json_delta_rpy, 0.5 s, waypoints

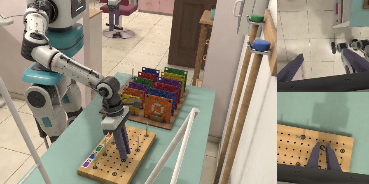R 518 -615 60, 26 -4 -97, -17 -99 0, 19. L 241 350 222, 0 0 -100, 0 -100 0, 128. Base. Camera 668 -1453 775, -12 87 -48, 98 17 6

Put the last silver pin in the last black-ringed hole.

{"right": {"position": {"x": 0.0, "y": 0.0, "z": 50.0}, "rotation": {"roll": -0.9, "pitch": 0.1, "yaw": 0.1}}, "left": {"position": {"x": -0.2, "y": 0.3, "z": 0.0}}}
